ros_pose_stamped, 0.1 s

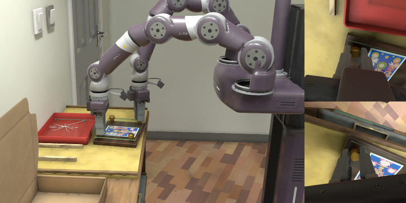R 437 -81 62, -1 -1 -100, -46 89 0, 20. L 570 69 63, 0 1 -100, -4 -100 -1, 20. Base. Camera 347 1361 613, 3 -95 -32, -100 -3 1
right_pose: {position: {x: 0.4371, y: -0.0806, z: 0.0615}, orientation: {x: 0.238, y: -0.971, z: 0.002, w: 0.005}}
right_gripper: {position: 0.0196}
left_pose: {position: {x: 0.5702, y: 0.0685, z: 0.0627}, orientation: {x: -1.000, y: 0.022, z: 0.002, w: 0.004}}
left_gripper: {position: 0.0199}
base: {forward: 0.0000, left: 0.0000, turn_left: 0.000}

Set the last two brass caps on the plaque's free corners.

right_pose: {position: {x: 0.4389, y: -0.0803, z: 0.0608}, orientation: {x: -0.004, y: -1.000, z: 0.000, w: 0.006}}
right_gripper: {position: 0.0005}
left_pose: {position: {x: 0.5701, y: 0.0686, z: 0.0607}, orientation: {x: -0.965, y: 0.262, z: 0.002, w: 0.002}}
left_gripper: {position: 0.0000}
base: {forward: 0.0001, left: -0.0002, turn_left: 0.000}
